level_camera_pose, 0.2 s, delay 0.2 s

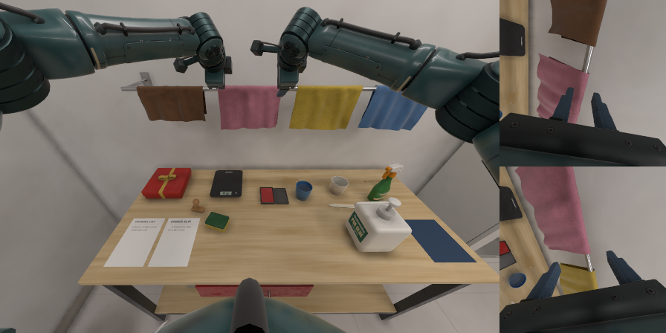R 99 107 590, -1 53 85, -1 -85 53, 81. L -94 113 609, 0 53 85, 1 -85 53, 32. Base. Head 0 38. Camera 1427, 0 62 79, 100 0 0
R525527397499553585499415553081 L476528402500553585501415553032 B500500500 E500500

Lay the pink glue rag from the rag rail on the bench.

R525530404499553585499415553032 L476531407500553585501415553032
